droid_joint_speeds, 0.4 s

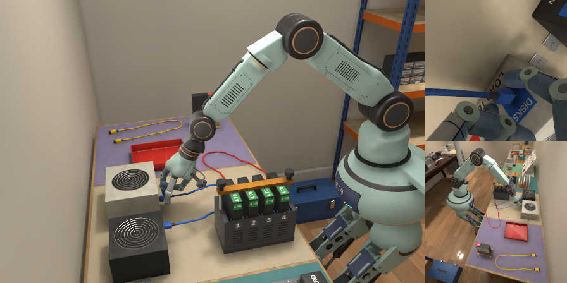R joints 2 37 92 11 14 -14, 638 -17 56, 46 2 -89, 89 1 47, 33, tips 0 28 103, 28 1 142, -17 3 142. Torso joints 239. Base. Camera 688 898 757, -18 -85 -49, -98 22 -2

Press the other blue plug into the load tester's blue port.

[-0.01, -0.02, 0.01, -0.19, 0.07, 0.17, 0.74, 0.000, 0.000, 0.000, 0.000, 0.000, 0.000, -0.001, 0.009, 0.004, 0.000, -0.001, 0.000, 0.000]
